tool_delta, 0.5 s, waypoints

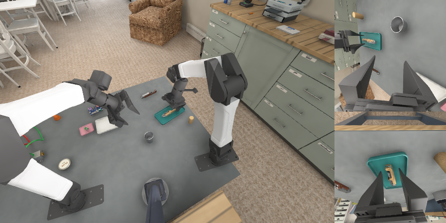R 49 614 504, -28 94 -20, 62 2 -78, 43. L -161 519 362, 50 83 24, -74 56 -38, 75. Camera 638, 0 79 61, 100 0 0

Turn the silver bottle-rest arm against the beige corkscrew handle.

R477497436501500500507 L500500500500500500500
